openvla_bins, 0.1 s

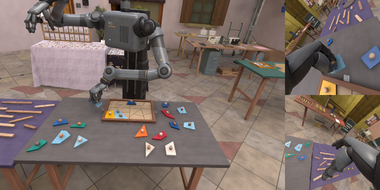R -539 -356 861, -6 87 49, -49 40 -77, 96, tips 17 -13 122, 29 106 123, 6 107 125, -13 40 67. L -313 37 1084, -7 87 49, 81 -24 54, 9, tips 17 -32 123, 24 -57 125, 6 -57 124, -14 -43 56. Base. Camera 674, 6 -87 -49

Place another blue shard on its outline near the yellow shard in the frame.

128 128 128 128 128 128 255 128 128 128 128 128 128 128 128 128 128 128 128 140 127 130 129 105 114 0 128 128 128 128 128 128 128 128 128 128 128 128 128 128 128
